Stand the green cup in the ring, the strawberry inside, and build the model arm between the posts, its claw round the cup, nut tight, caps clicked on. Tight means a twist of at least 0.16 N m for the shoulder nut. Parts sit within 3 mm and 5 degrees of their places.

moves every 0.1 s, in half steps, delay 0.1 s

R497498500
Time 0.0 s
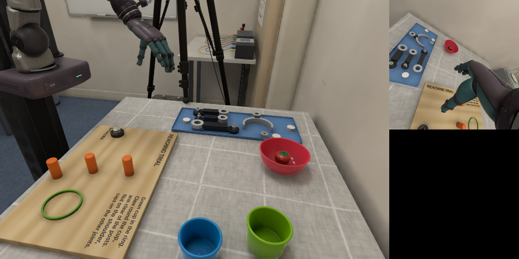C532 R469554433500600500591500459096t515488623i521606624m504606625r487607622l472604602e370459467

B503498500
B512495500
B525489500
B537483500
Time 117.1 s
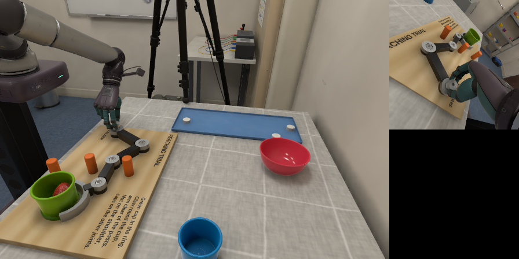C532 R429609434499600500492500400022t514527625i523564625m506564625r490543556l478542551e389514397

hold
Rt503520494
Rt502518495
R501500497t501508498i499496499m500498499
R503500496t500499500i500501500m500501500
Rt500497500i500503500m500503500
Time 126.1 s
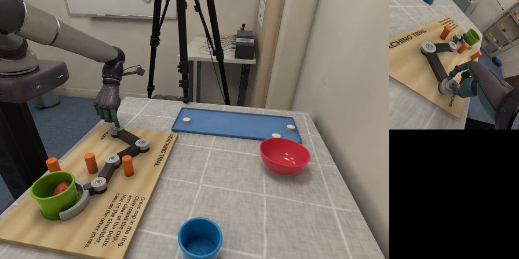C532 R429608434499600500492500400003t500535624i529560625m506545569r490541562l478540555e389514397

Rt512507499i494490496r500500501
Rt512509498i493490496m500500501
Rt513509497i493490496
Rt513511497i493490496
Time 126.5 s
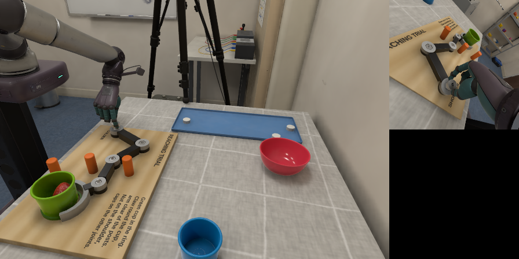C532 R429608434499600500492500400008t504531625i526563625m506545569r490541563l479540556e389514397

Rt512512496i493489496
Rt511514496
Rt510515496i497487496
Rt503499500i497502500
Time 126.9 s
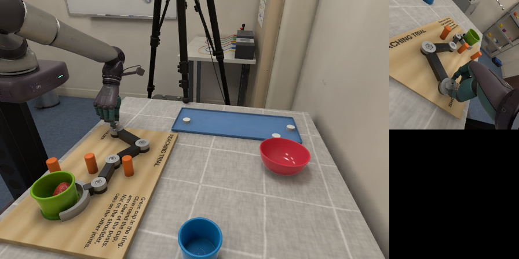C532 R429608434499600500492500400013t513527625i517566625m506545570r490541563l479540556e389514397

Rt502496500i499505500
Rt500496499
Rt496498499i505503499
Rt489501500i511499500
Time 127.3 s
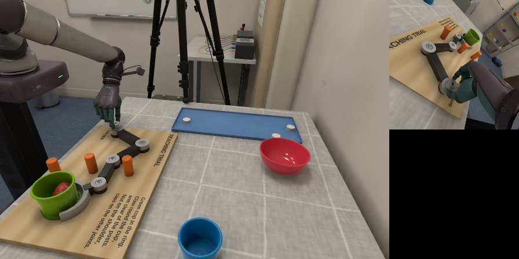C532 R429608435499600500492500400019t515524624i516570625m506545570r490541563l479540556e389514397

R498500501t484506500i514495500
Rt486508500i512492500
Rt495509499i505491499
Rt505512499i497489498
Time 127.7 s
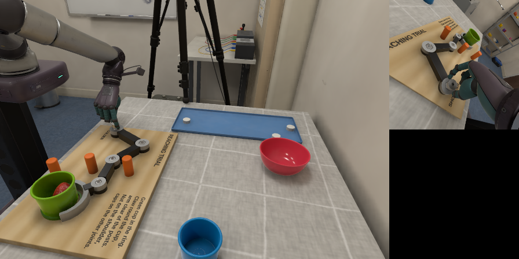C532 R429608435499600500492500400008t497531624i532563625m506545570r490541563l479540556e389514397

Rt511514499i493487497
Rt512508500i493490497
hold
Rt512508499i494490496
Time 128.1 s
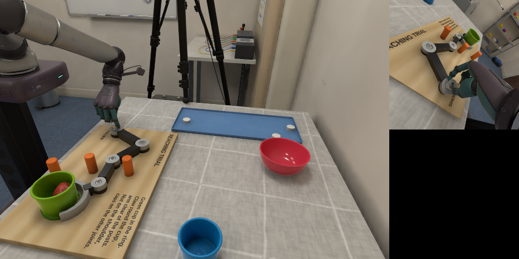C532 R429608435499600500492500400004t501534625i529561625m506545570r490541563l479540556e389514397

Rt511509498i493490496
Rt512510497i493490496
Rt512510496i493489495
Rt512512496i494488496
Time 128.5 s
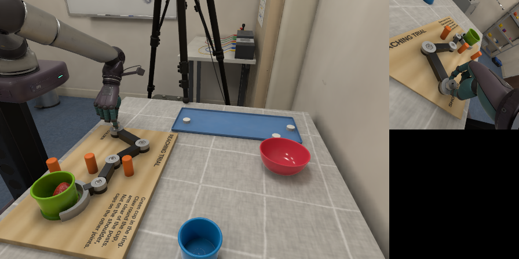C532 R429608435499600500492500400010t506530625i524564625m506545570r490541563l479540556e389514397

Rt511513496i495487496
Rt509514496i496487496
Rt503499500i496501500
Rt501497500i498503500
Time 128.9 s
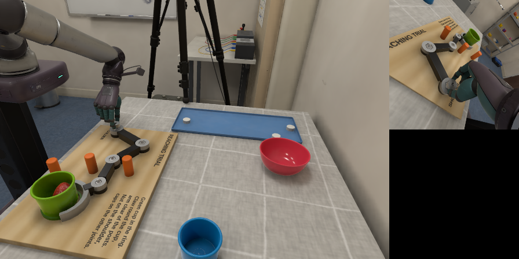C532 R429608435499600500492500400013t514528625i516566625m506545570r490541563l479540556e389514397

Rt501495500i500505500
Rt498497499i503503499
Rt491500499i508500499
Rt485504500i513496500
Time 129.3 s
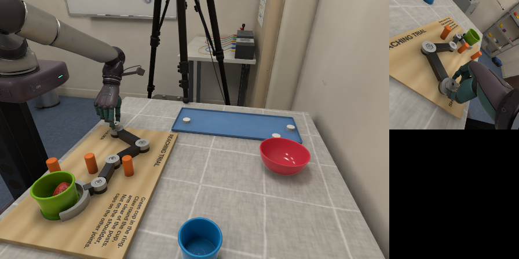C532 R429608435499600500492500400020t513523624i517571625m506545570r490541563l479540556e389514397

Rt485508500i514493500
Rt492509500i509492500
Rt501511500i500490499
Rt509513499i494488497
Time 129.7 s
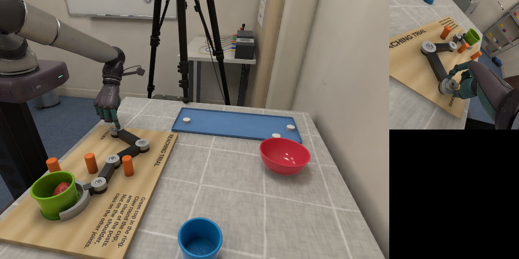C532 R429608435499600500492500400007t498531624i532563625m506545570r490541563l479540556e389514397

Rt511513498i492487496
Rt512508499i494490497
Rt512507499i494490496
Rt512507499i493490496
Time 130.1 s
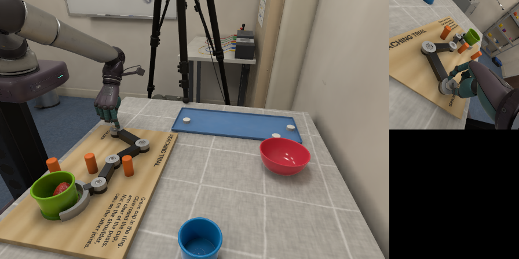C532 R429608435499600500492500400004t502534624i529561625m506545570r490541563l479540556e389514397

Rt512509498i493490496
Rt512510497i493489496
Rt512511496i493489495
Rt512512496i494488496
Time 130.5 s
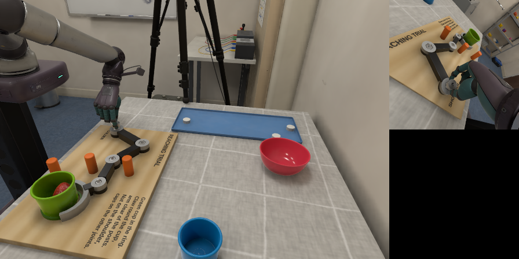C532 R429608434499600500492500400010t507530625i523565625m506545570r490541563l479540556e389514397

Rt511514496i496487496
Ri498487496
Rt502498500i497502500
Rt501495500i499505500
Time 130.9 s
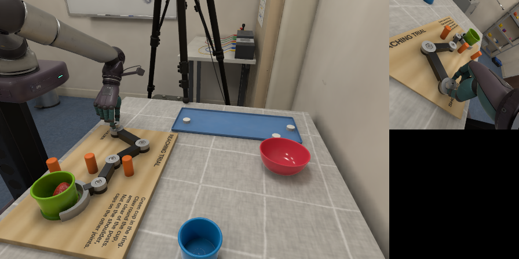C532 R429608435499600500492500400013t515528625i516567625m506545570r490541563l479540556e389514397

Rt499495500i501504500
Rt494498500i506502500
Rt487502500i512498500
Rt484507500i514494500
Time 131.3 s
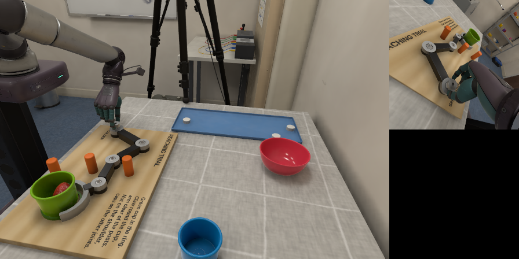C532 R429608435499600500492500400020t511523625i519571625m506545570r490541563l479540556e389514397

Rt488509499i511492499
Rt497510499i503491499
Rt506512499i496489498
Rt511513499i493487497
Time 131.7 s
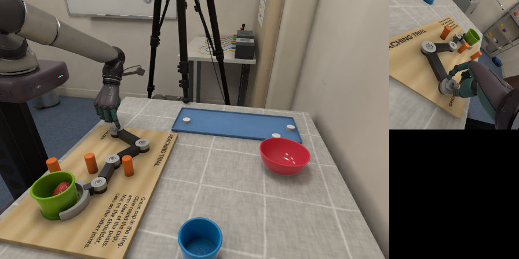C532 R429608435499600500492500400005t498533624i531561625m506545570r490541563l479540556e389514397

Rt512508500i493489497
Rt512507499
Rt512508499i494490496
Rt511509498i493490496
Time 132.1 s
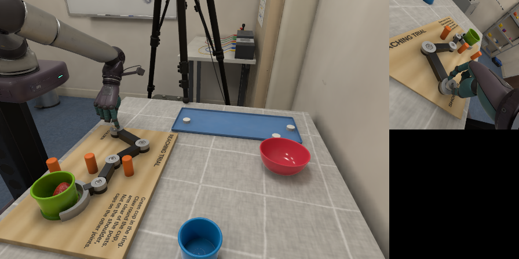C532 R429608435499600500492500400006t503533625i529562625m506545570r490541563l479540556e389514397

Rt512510497i493490495
Rt513511496i493489495
Rt512512496i493488496
Rt511513496
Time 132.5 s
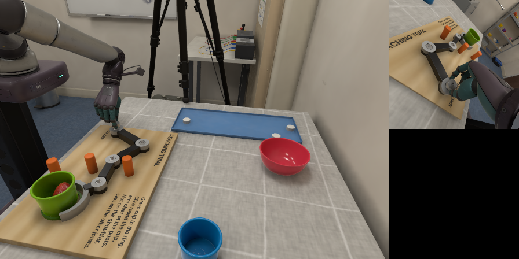C532 R429608435499600500492500400011t509529625i522565625m506545570r490541563l479540556e389514397

Ri497487496
Rt502499499i497501499
Rt501496500i499503500
Rt501495500i500504500
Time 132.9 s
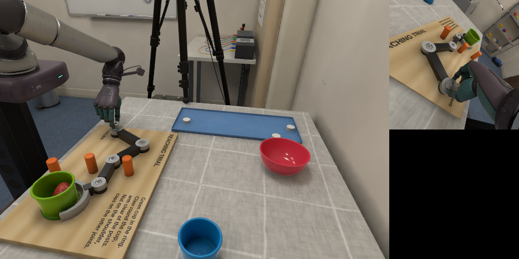C532 R429608435499600500492500400015t514527625i515568625m506545570r490541563l479540556e389514397

Rt497497500i504503500
Rt490500500i510500500
Rt485505500i514495500
Rt485508500i513492500
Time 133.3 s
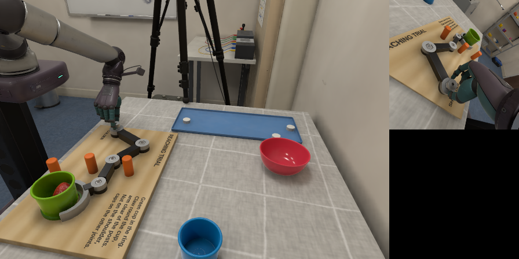C532 R429608435499600500492500400019t508524625i523570625m506545570r490541563l479540556e389514397

Rt493509499i506492499
Rt503511499i498490498
Rt510514499i493487497
Rt511513498i493487496
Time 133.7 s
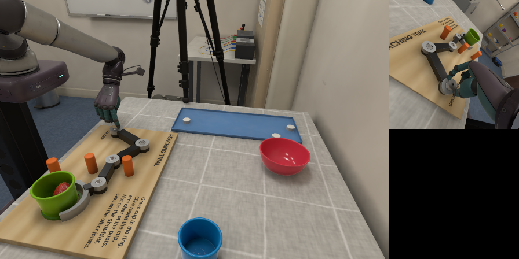C532 R429608435499600500492500400004t499534624i531561624m506545570r490541563l479540556e389514397

Rt512508500i494490497
Rt512507499i493490496
Rt513508498i493490496
R498500501t513509498i493490496
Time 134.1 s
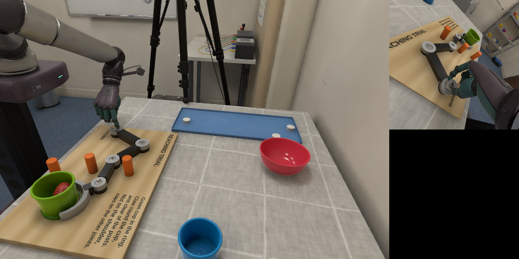C532 R429608434499600500492500400006t502533625i528562625m506545570r490541563l479540556e389514397

Rt513510497i493489496
Rt512512496i493488495
Rt511513495i494487495
Rt510514496i496487496
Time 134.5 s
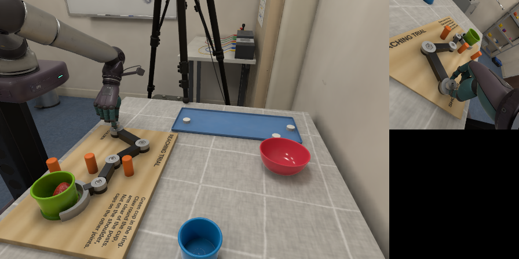C532 R429608435499600500492500400012t511528625i520566625m506545570r490541563l479540556e389514397

hold
Rt501498500i498502500
Rt499495500i499505500
Rt498495500i502504500
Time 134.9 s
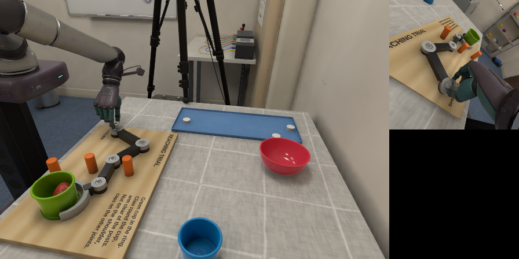C532 R429608435499600500492500400015t515526625i515568625m506545570r490541563l479540556e389514397

Rt492498500i507501500
Rt486503500i513497500
Rt484508500i514493500
Rt490509499i510492499
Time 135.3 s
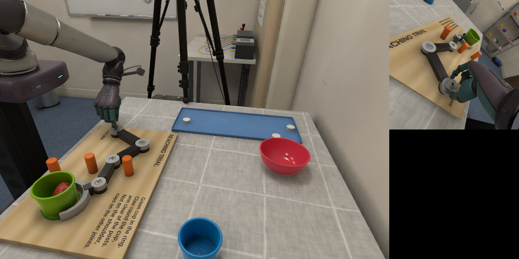C532 R429608435499600500492500400017t504525625i526569625m506545570r490541563l479540556e389514397

Rt500510499i502491499
Rt508512499i495488497
Rt511513498i492487496
Rt511508500i493490497
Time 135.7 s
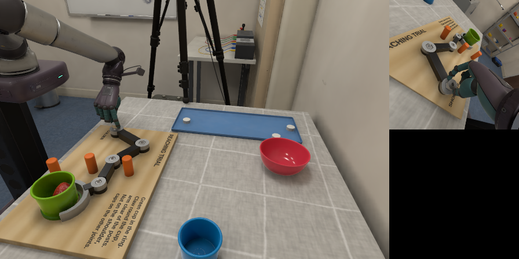C532 R429608435499600500492500400003t500535624i531560625m506545570r490541563l479540556e389514397

Rt512507500
Rt512507499i493490496
Rt512509498
Rt512510496i493489495
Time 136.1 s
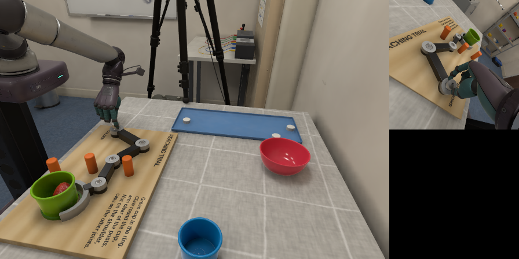C532 R429608435499600500492500400008t504532625i527563625m506545570r490541563l479540556e389514397

Rt512511496i493489495
Rt512512496i493488496
Rt510514496i495487496
Rt509514496
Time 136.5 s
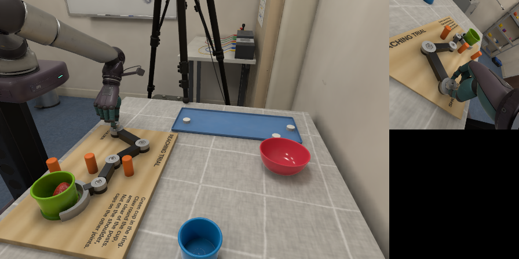C532 R429608435499600500492500400013t512528625i518566625m506545570r490541563l479540556e389514397

Rt502499500i498501500
Rt500496500i499504500
Rt499495500i500504500
Rt495497500i505502500
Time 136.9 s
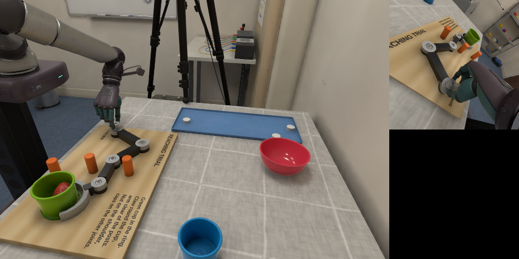C532 R429608435499600500492500400017t515525625i515569625m506545570r490541563l479540556e389514397

Rt488501500i511499500
Rt485506500i515495500
Rt486508499i512493499
Rt495509499i505491499
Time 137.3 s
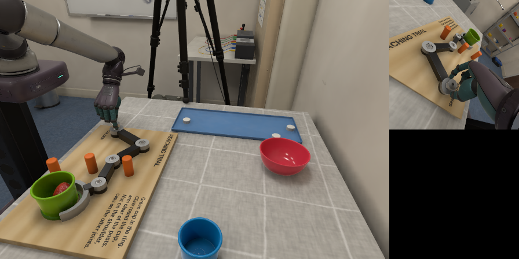C532 R429608435499600500492500400015t501527625i529567625m506545570r490541563l479540556e389514397

Rt505512499i497489498
Rt511514499i493487497
Rt512508500i493489497
hold
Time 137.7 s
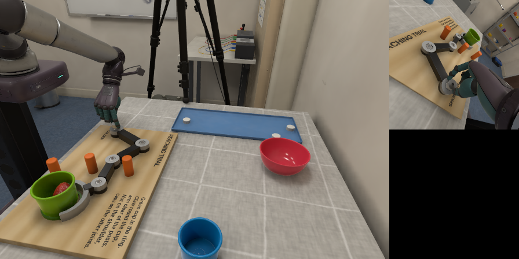C532 R429608435499600500492500400003t500535624i530560625m506545570r490541563l479540556e389514397

Rt512508499i494490496
Rt512509498i493490496
Rt512509497i492490496
Rt512510496i492489495
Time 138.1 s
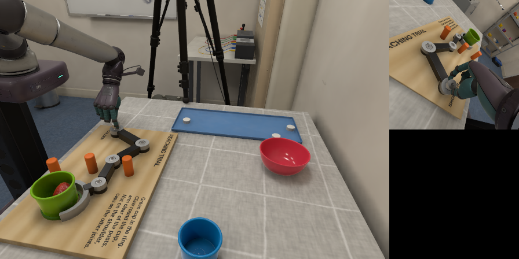C532 R429608435499600500492500400008t505531625i527563625m506545570r490541563l479540556e389514397

R498500501t512512496i493488495
Rt511513496i495487496
Rt509514496i496487496
Rt503500500i497501500
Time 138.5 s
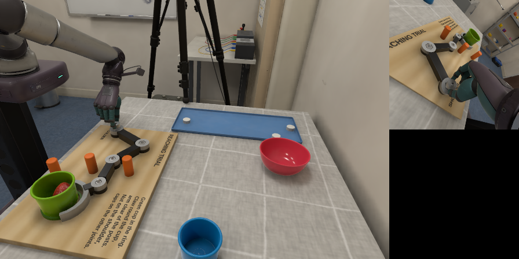C532 R429608435499600500492500400013t513528625i517566625m506545570r490541563l479540556e389514397

Rt501497500i499503500
Rt500495500i500504500
Rt497497500i502503500
Rt491499500i509500500
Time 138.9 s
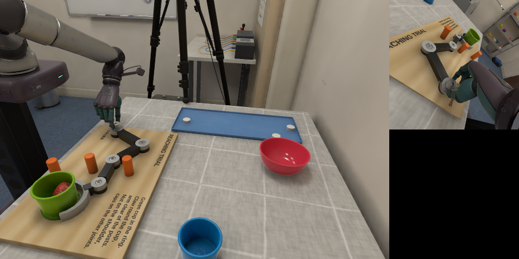C532 R429608435499600500492500400019t515524625i515570625m506545570r490541563l479540556e389514397

Rt485504500i514496500
Rt485508499i514493499
Rt492509499i508492499
Rt501510500i500491499
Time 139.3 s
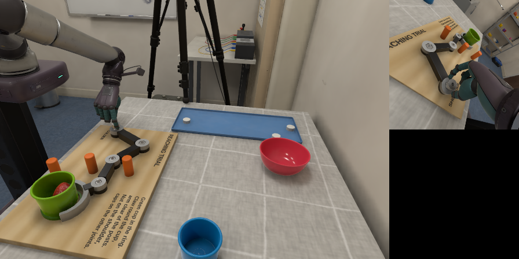C532 R429608435499600500492500400012t498529624i531565625m506545570r490541563l479540556e389514397

Rt508513499i494488497
Rt510513498i492486496
Rt512508499i494489497
Ri494490497
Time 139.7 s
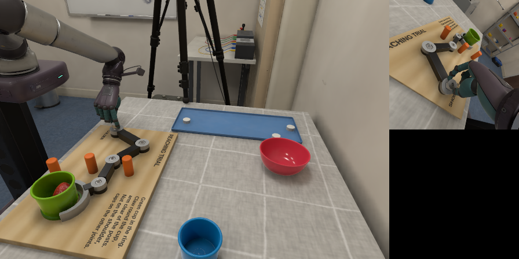C532 R429608435499600500492500400003t500535624i530561625m506545570r490541563l479540556e389514397

Rt512507499i493490496
Rt512508498i492490496
Rt512510497i492489496
Rt512511496i493488495
